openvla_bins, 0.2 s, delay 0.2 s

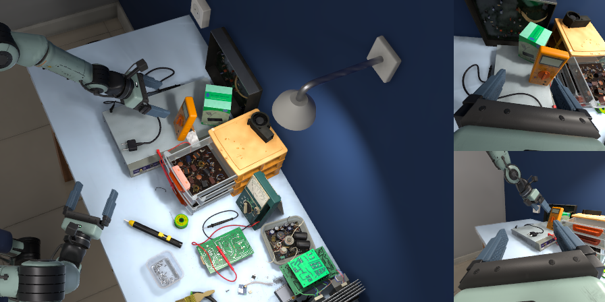R -350 107 1650, 27 -89 36, 95 19 -24, 94. L -194 -151 1792, 68 18 71, 26 84 -47, 94. Camera 1654, 12 -49 -86

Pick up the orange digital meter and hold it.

128 128 132 130 130 130 255 131 130 126 128 129 128 255
